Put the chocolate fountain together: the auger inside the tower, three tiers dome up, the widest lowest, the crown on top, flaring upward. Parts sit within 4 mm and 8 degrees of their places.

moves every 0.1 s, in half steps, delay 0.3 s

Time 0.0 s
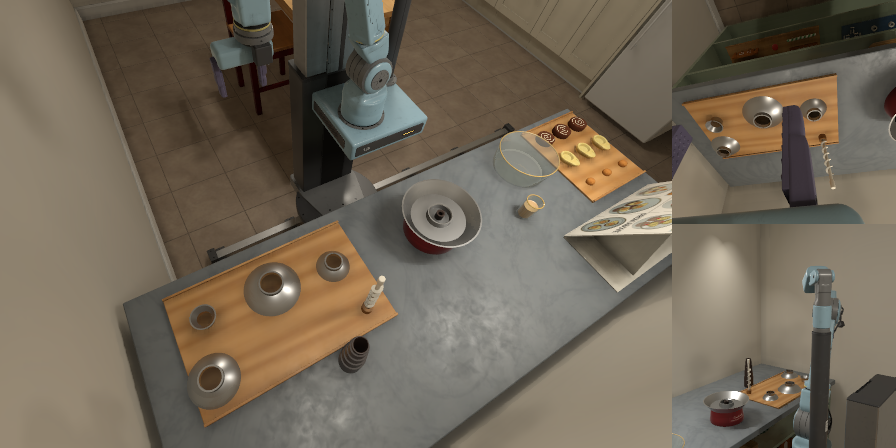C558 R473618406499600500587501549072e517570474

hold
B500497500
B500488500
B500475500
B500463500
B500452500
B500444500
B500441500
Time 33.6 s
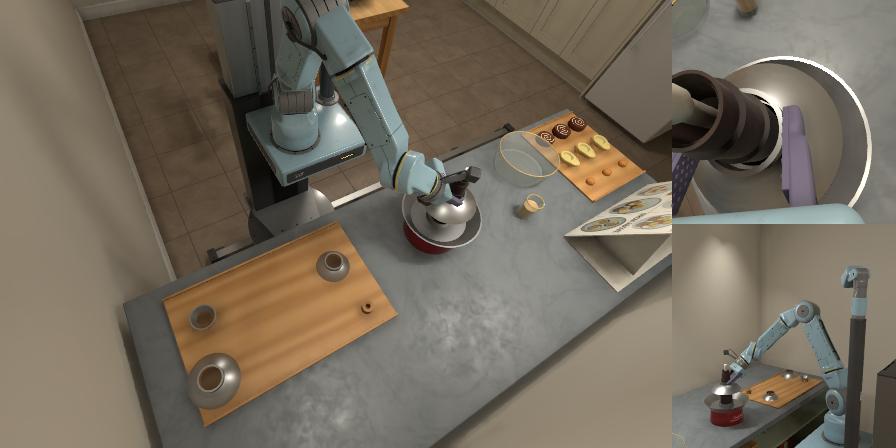C558 R588662368582557506507500400058e499582408

R500530502
R500522500
R500512500
hold
hold
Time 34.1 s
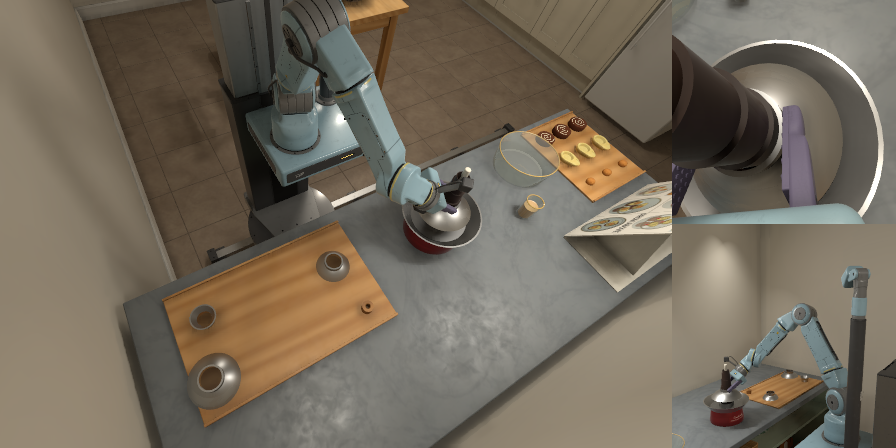C558 R588669368582557506507500400058e500586403

hold
R500502500500500500514
hold
hold
hold
hold
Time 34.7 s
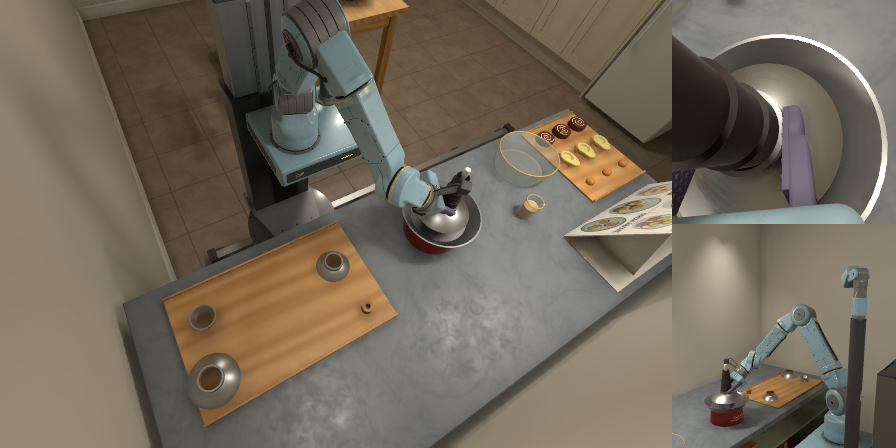C558 R588672368582557506507500400058e500586402

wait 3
R490496496
R477488490
R458476485500502500500
R439470478500506500500
R423484463500512500500e455488513
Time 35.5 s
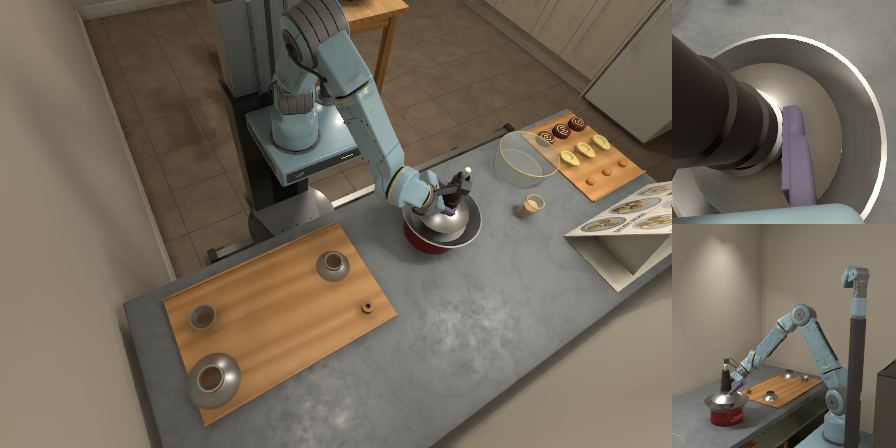C558 R587672368582557506507500400072e500586402

R416500446500516500500
R411510435500520500500
R411510437500520500500
R407512436500522500500
R408512432500522500500
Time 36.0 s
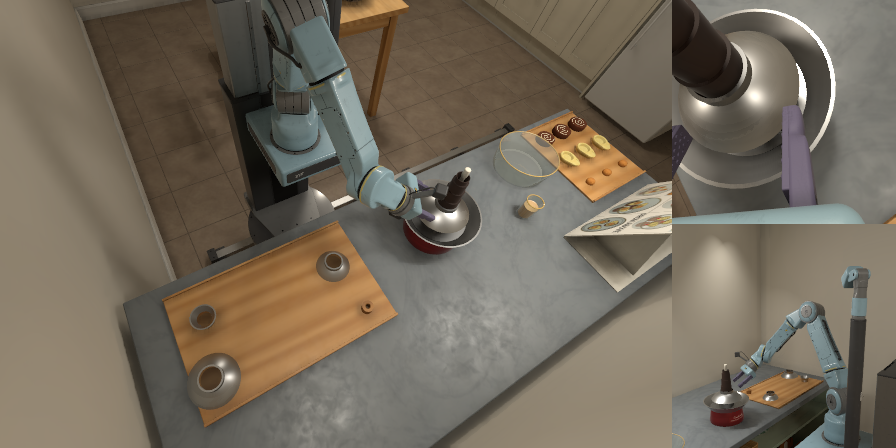C558 R570667359582557499499500400072e490583405

R411510435500520500500
R411512435500520500500
R408512434500522500500
R408510434500522500500
R409510436500522500500e460516483
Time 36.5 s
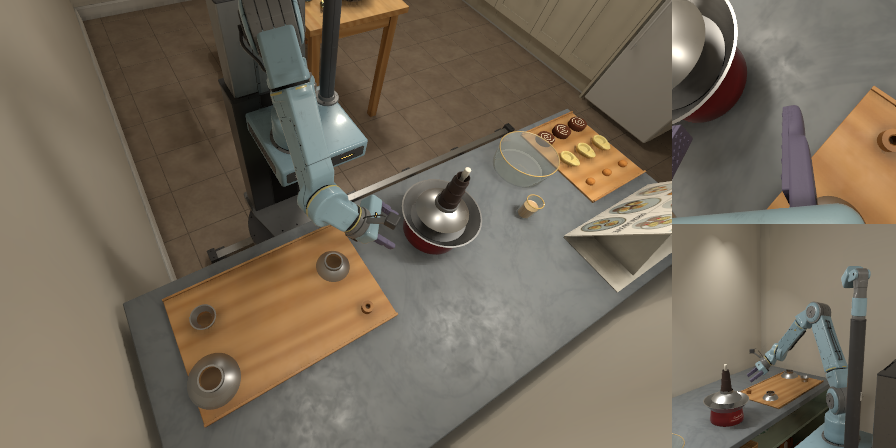C558 R546670341580557484480500402072e481585403

R409512436500522500500
R406512434500522500500
R411510437498522500500
R408510434498522502500
R409512436500522502500
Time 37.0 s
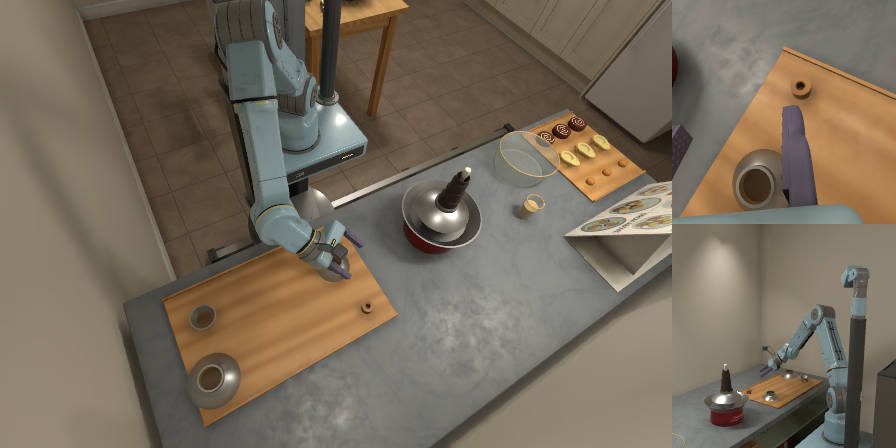C558 R520673323575557468460500408072e471589398

R408512434500522500500
R407512436500522500500
R407510436500522500500
R411510437500522500500
R410512434500522500500
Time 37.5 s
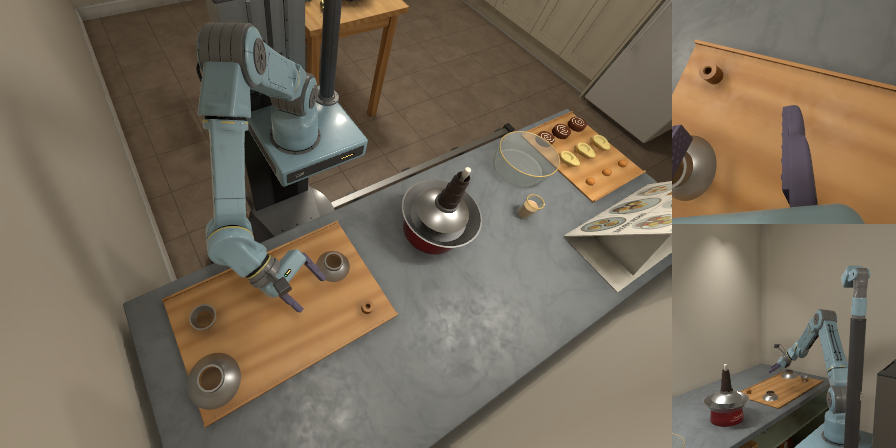C558 R498676307568557455445500417072e464596392

R408512434498522500500
R409510436498520500500
R409512438500520500500
R411522439500520502500
R420530444500516502500
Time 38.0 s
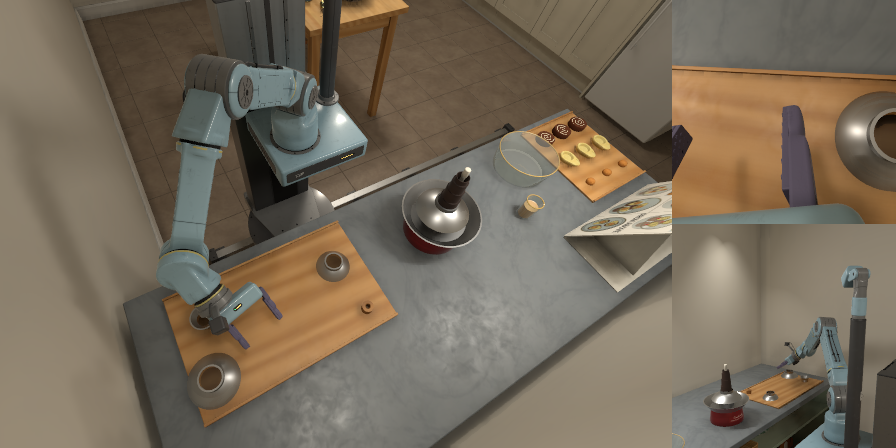C558 R471679287557557441428500431072e458607385

R438534457500510500500
R462532473498504500500
R480524485
R491514492
R496506497500502500500
